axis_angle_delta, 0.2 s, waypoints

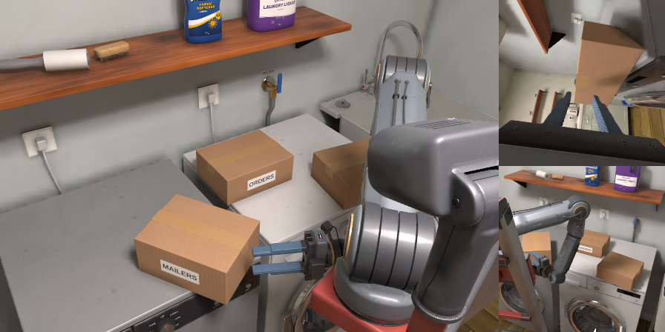R 314 -70 950, 68 73 -3, -3 -2 -100, 53. Camera -147 538 1774, 52 -63 -58, -76 -65 3

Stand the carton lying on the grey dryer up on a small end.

position: 0.4 0.1 -3.0; rotation: 0.57 -0.67 0.48 2.1; gripper: 9.3
